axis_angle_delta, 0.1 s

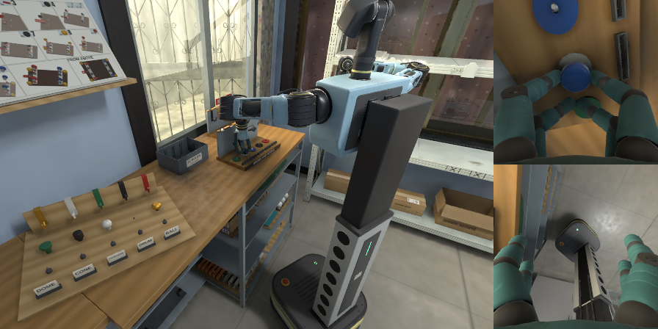R 347 -301 271, 0 0 -100, -68 -73 0, 112, tips 19 -66 131, 19 66 131, -19 66 131, -19 -66 131. L 544 168 54, 0 0 -100, -100 -6 0, 28, tips 19 22 131, 19 -22 131, -19 -8 127, -19 9 127. Base. Camera -462 758 676, 73 -45 -52, -52 -85 0

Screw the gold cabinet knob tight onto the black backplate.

right position: 0.0 0.0 0.0; rotation: -0.91 0.41 -0.04 0.1; index: 0.0 0.0 0.0; middle: 0.0 0.0 0.0; ring: 0.0 0.0 0.0
left position: 0.9 -0.2 -0.1; rotation: 0.00 0.00 -1.00 28.2; gripper: 1.3; thumb: 0.0 -1.0 -0.3; index: 0.0 1.5 -0.5; middle: 0.0 0.0 0.1; ring: 0.0 0.0 0.1
base: 0.0 0.0 0.0
